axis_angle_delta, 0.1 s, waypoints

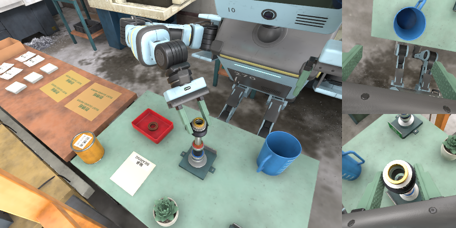R 548 -40 219, 34 63 -70, 88 -47 0, 47. L 384 199 306, 0 0 -100, 0 -100 0, 110. Base. Camera 823 114 625, -49 -45 -74, -59 80 -9

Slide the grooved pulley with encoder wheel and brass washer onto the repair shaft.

right position: 0.0 -0.1 -0.5; rotation: 0.86 -0.20 -0.47 0.2; gripper: 3.8
left position: 0.0 0.0 0.0
base: 0.0 0.0 0.0
